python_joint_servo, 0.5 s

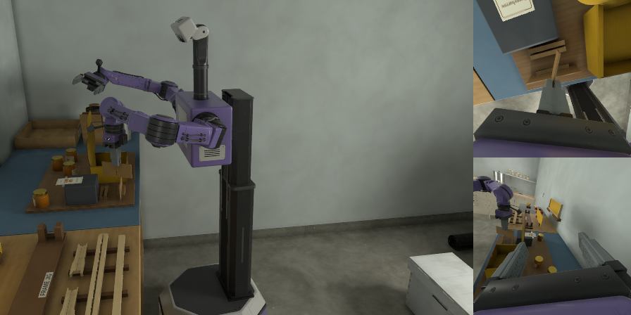R joints 139 89 56 95 10 -74 105, 509 -343 351, 40 91 -7, 84 -34 42, 94. L joints 112 46 81 119 72 108 6, 414 126 141, 1 0 -100, -51 -86 -1, 3. Torso joints 713. Base. Camera 463 1765 741, -29 -89 -34, -95 30 2
right.servo_j([2.430, 1.559, 0.974, 1.659, 0.174, -1.292, 1.827])
right.gripper.move(0.094)
left.servo_j([1.955, 0.802, 1.414, 2.073, 1.249, 1.879, 0.109])
left.gripper.move(0.003)
torso.move(0.713)
base.move(0.000, 0.000, 0.000)

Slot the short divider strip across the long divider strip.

left.servo_j([1.930, 0.816, 1.441, 2.110, 1.226, 1.900, 0.562])
left.gripper.move(0.006)
